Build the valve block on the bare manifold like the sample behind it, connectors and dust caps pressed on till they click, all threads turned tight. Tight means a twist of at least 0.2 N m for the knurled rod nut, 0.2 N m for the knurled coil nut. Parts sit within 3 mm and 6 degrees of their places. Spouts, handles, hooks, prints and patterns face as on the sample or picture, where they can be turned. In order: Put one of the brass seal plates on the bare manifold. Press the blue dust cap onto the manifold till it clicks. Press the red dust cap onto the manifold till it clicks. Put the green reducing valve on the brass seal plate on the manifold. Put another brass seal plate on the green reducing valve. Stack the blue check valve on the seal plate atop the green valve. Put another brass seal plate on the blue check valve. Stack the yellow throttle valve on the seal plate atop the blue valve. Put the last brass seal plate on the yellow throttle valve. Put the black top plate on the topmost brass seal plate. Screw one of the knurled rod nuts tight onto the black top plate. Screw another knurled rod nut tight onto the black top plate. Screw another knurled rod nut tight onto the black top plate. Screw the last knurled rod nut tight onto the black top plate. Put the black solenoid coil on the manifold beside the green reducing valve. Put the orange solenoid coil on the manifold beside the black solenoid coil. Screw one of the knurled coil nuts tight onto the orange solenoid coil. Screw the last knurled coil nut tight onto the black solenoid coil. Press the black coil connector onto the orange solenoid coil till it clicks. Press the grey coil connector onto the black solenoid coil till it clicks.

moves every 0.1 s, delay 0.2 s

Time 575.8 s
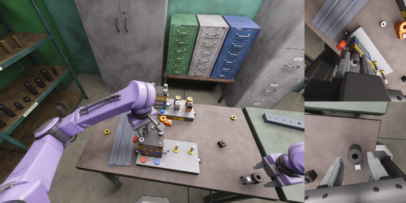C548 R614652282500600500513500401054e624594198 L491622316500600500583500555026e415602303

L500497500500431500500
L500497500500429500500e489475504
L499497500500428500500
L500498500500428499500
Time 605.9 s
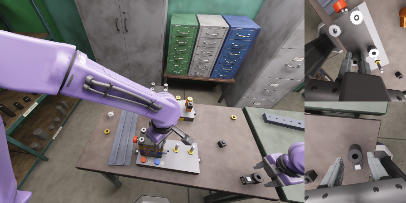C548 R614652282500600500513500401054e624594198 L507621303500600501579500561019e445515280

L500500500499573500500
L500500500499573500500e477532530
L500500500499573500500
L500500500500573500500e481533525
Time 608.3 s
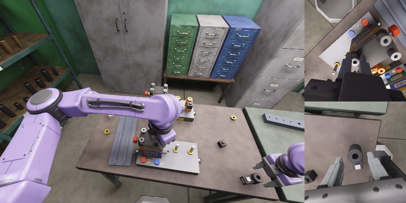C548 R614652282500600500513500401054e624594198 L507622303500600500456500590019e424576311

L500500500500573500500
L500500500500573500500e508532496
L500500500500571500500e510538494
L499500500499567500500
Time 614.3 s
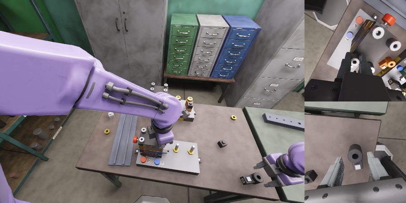C548 R614652281500600500513500401054e624594198 L507621303500600500472500596019e458510266

hold
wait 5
L499500500500523500500
L499500500500545500500
L499500500500563500500
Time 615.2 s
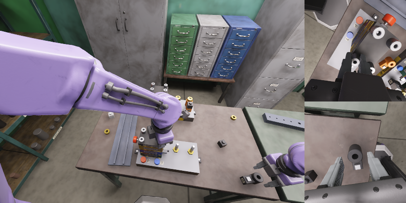C548 R614652282500600500513500401054e624594198 L507621303500600500472500596019e457510266

L499500501500570500500e472510532
L499500501500572500500
L499500501500573500500
L499500501499573500500e470520535
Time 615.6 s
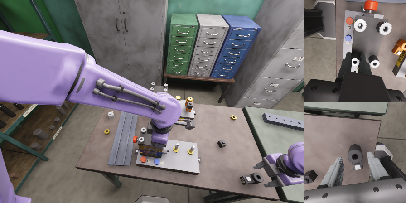C548 R614652282500600500513500401054e624594198 L507621303500600500530500596019e451511272

L499500501499572500500
L499500501499572500500e471526535
L499500501499572500500
L499500501499573500500e475530531
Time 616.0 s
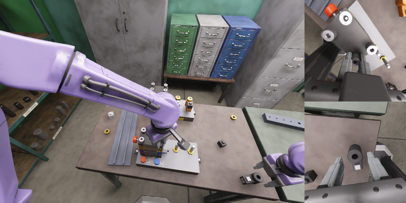C548 R614652282500600500513500401054e624594198 L507621303500600500590500543019e442517283

L499500501499573500500
L499500501500573500500e479532526
L500500501500572499500
L500500501500572499500e483534522
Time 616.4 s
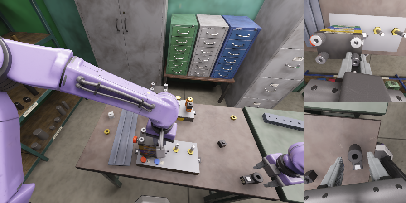C548 R614652282500600500513500401054e624594198 L507622303500600500593500464019e434526293

L500500501500572500500
L500500501500573500500e487534519
L500500501500573500500
L500500501500573500500e490533515
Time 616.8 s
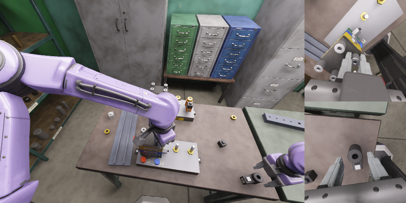C548 R614652282500600500513500401054e624594198 L507621303500600500538500408019e429536300

L500500501500573500500
L500500501500573500500e493534512
L500500500500573500500
L500500500500573500500e495534510
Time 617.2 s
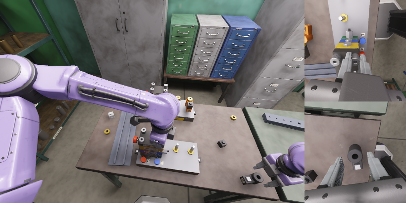C548 R614652282500600500513500401054e624594198 L507622303500600500458500409019e425546305

L500500500500573500500
L500500500500573500500e497534508
L499500500500573500500
L499500500500573500500e499532505
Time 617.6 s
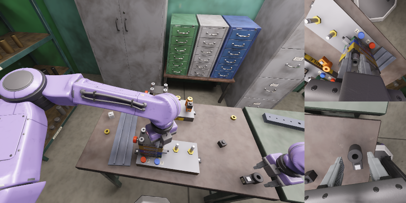C548 R614652282500600500513500401054e624594198 L507622303500600500405500468019e424557308

L499500500500573500500
L499500500500573500500e500533503
L499500500500573500500
L499501500500573500500e504534501
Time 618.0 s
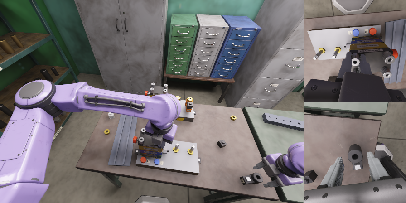C548 R614652282500600500513500401054e624594198 L507622303500600500412500547019e423567310

L499501500500574500500
L499501501500574500500e506533499
L499501501500574500500
L500501501500574500500e507533497
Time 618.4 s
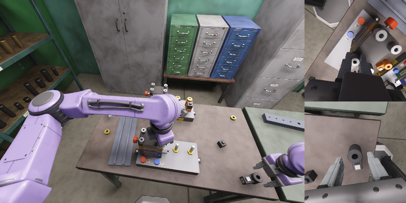C548 R614652282500600500513500401054e624594199 L507622303500600500474500596020e424578311

L500501501500571500500
L500501500500557500500
L500501500500541500500
L500501500500524500500
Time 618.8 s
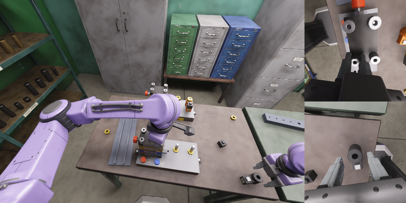C548 R614652282500600500513500401054e624594199 L507622304500600500552500585020e426588310

hold
hold
hold
hold
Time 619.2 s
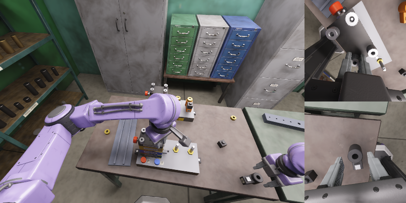C548 R614652282500600500513500401054e624594198 L507622304500600500579500561019e426592309

L500501499500500500510
L500501499500500500507
L500500499500496500500
L500500500500477500500e498491502
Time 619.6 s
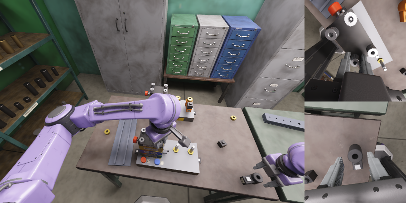C548 R614652282500600500513500401054e624594198 L507622304500600500580500560029e427592309

L500499500500455500500e496483503
L500499500500438500500
L500499500500430500500e495472503
L500500500500427500500
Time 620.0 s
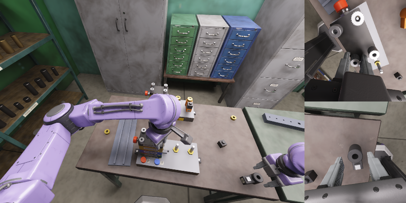C548 R614652282500600500513500401054e624594198 L507622303500600500566500575026e426589310

L500500500500426500500
L500500501500426500500e496469501
L500499500500426500500
L500500500500426500500e497472499
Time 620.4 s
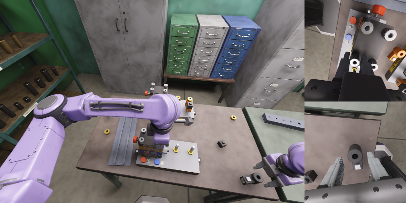C548 R614652282500600500513500401054e624594198 L507622303500600500492500600026e424579311

L500500500500426500500
L499500500500427500500
L500499500500427500500e499470496
L500499500500426500500
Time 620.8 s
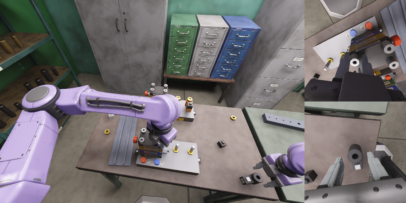C548 R614652282500600500513500401054e624594198 L507623303500600500421500562026e423570310

L500499500500426500500e501471494
L500499500500426500500
L500500500500426500500e503468491
L499500500500426500500
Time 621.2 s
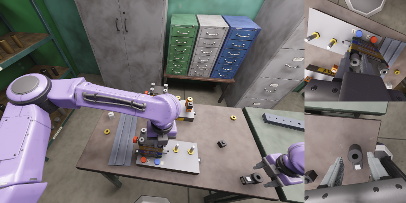C548 R614652282500600500513500401054e624594198 L507622303500600500401500484026e424559309

L499500500500426500500e505469489
L499500500500427500500
L500500500500427500500e508471488
L500500500500427500500
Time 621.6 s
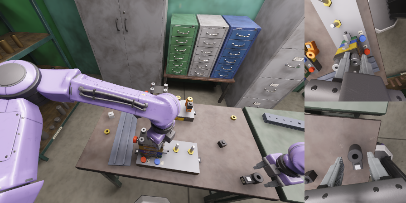C548 R614652282500600500513500401054e624594198 L507622303500600500445500416026e425548306

L500499500500426500500e511469484
L500499500500426500500
L500499500500426500500e513469481
L500499500500426500500
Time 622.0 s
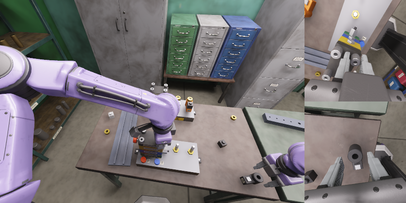C548 R614652281500600500513500401054e624594198 L507622303500600500524500403026e428538301

L500500500500426500500e517470477
L500500501500426500500
L500500500500426500500e520472473
L500499501500427500500
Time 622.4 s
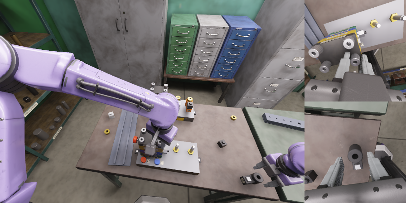C548 R614652282500600500513500401054e624594198 L507622303500600500588500453026e434528294

L500499500500430500500e522477472
L499500501500449500500
hold
L499500500
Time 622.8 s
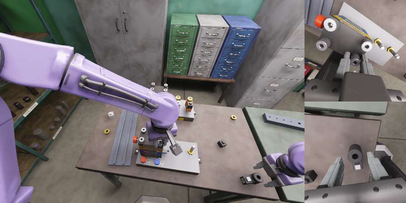C548 R614652282500600500513500401054e624594198 L507622303500600500595500532026e441519285

L500500500500497499474
hold
hold
hold
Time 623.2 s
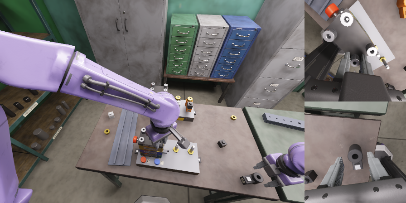C548 R614652281500600500513500401054e624594198 L507622303500600500584500554019e443516282

L500500500500504500500
L500500500500523500500
L500500500500545500500e484515520
L500500500500563500500
L499500500500568500500e477526528
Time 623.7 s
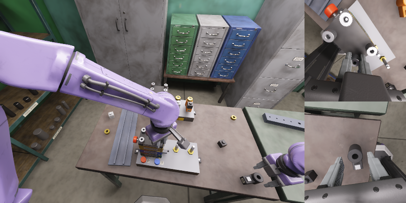C548 R614652282500600500513500401054e624594198 L507622304500600500587500550019e442517283

L499500500500557500500
L499500500500540500500
L499500500500523500500
hold
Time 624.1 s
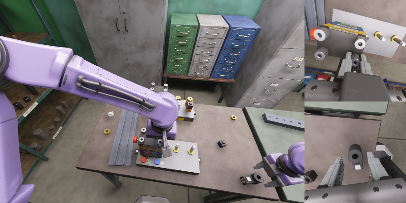C548 R614652281500600500513500401054e624594198 L507622303500600500599500484020e436524291

hold
hold
hold
R499505500
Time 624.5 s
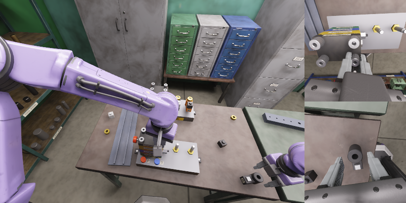C548 R614652282500600500513500401054e624594198 L507621303500600500594500465019e434526293

R498511501
R498518501
R499522500
R500521500
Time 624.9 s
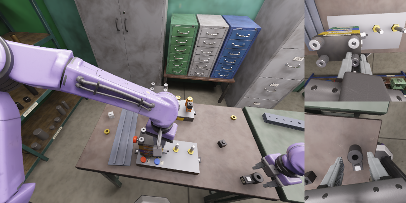C548 R614654282500600500513500401054e624594199 L507621303500600500594500465019e434526293

R499517500
R499510500
R499505500
hold
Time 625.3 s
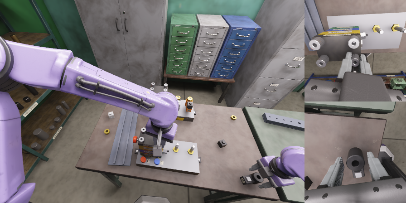C548 R614660282500600500513500401054e624595199 L507621303500600500594500465019e434526293

R500500500500500500460 L499500500500500500510
R500500500500500500460 L499500500500500500507
R500500500500500500460
R500500500500500500490 L500500500
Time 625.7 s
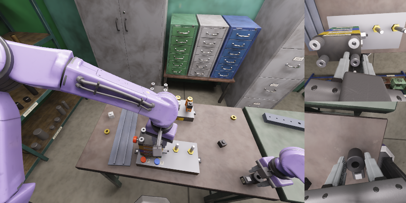C548 R614661282500600500513500401037e624595199 L507622303500600500593500465028e434526293

R499498500500499500490 L500498500
R497490501500498500490 L500489500
R491481503500496500500 L500479504500500500540e492496496
R477470508500490500500 L501474522501500500540e492500500
R461463513500484500500 L502475543500500500540
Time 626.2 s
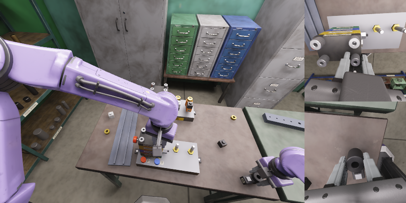C548 R614660282500600500514500401037e624595199 L507621303500600499594500465026e434526293

R450461517500479500500 L503484561500500500524
R445462520500476500500 L503494571e508520518
R443465520499475500500 L503506574e512526522
R442467520499474500500 L503515573e516532524
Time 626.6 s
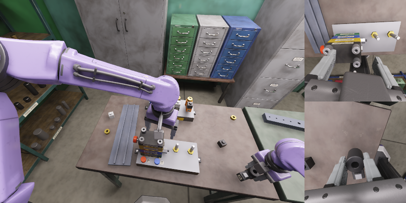C548 R604650285501600500528500404037e628591206 L508613314500600500594500465090e432527294

R442469519500474501500 L502525569e520536524
R441471519500474501500 L502533565e522539523
R442474520500475501500 L502539555
R442476520500475501500 L502540544
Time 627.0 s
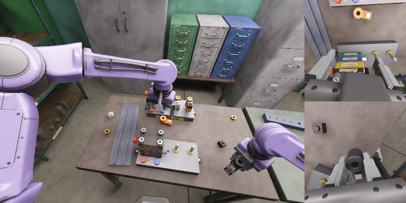C548 R585639291501600500554499416037e634581224 L509616337500600499594500465090e437537301

R442480520500475501500 L502534531
R441482520500474501500 L501526520
R441486520500474501500 L501516510
R441490520500474501500
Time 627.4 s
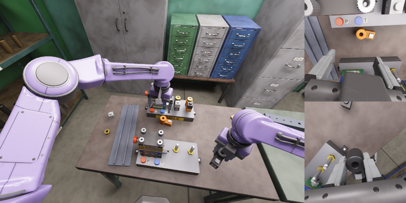C548 R567631298501600500575499434037e632566247 L509628353500600499594500465090e444548307

R440496520500475501500
R441501520500475501500e457487556
R445507519500477501500 L500500500
R452511517501479501500
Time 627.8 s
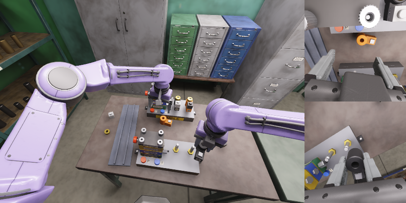C548 R548628304501600499591498458037e621554268 L509632356500600500594500465090e446551308

R463513513501484501500
R474511509501488501500
R485508505
R493504503500497501500
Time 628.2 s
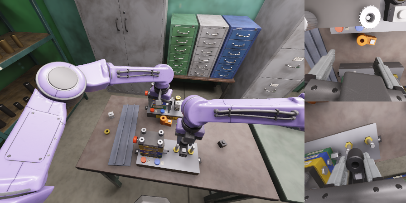C548 R532631309502600499598498481037e608553282 L509632356500600500594500465090e446551308

hold
hold
hold
R501502500
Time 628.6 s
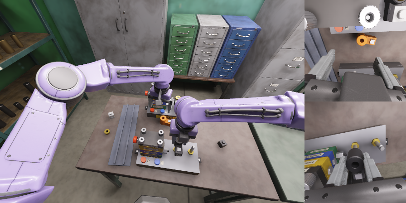C548 R528633311501600500599499487037e604554286 L509632356500600500594500465090e446551308

R501505500501501500500
R501508500
R501509500
R501509500
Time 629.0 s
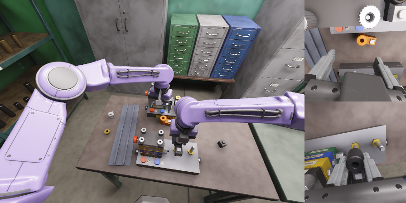C548 R529634311501600500599499487037e605554286 L509632356500600500594500465090e446551308

R500509500
hold
hold
hold
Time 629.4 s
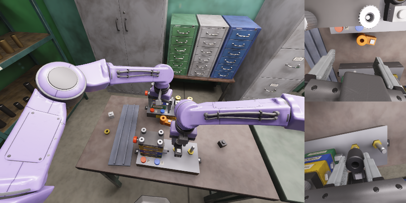C548 R529637311501600500599499486037e605556286 L509632356500600500594500465090e446551308

hold
R500508500e501508502
R500516500
R500524500500501501500
R500526500
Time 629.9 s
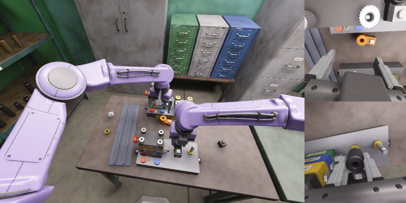C548 R529638311501600500599499486037e604556287 L509632356500600500594500465090e446551308

R500523500
R500518499
hold
R500505499
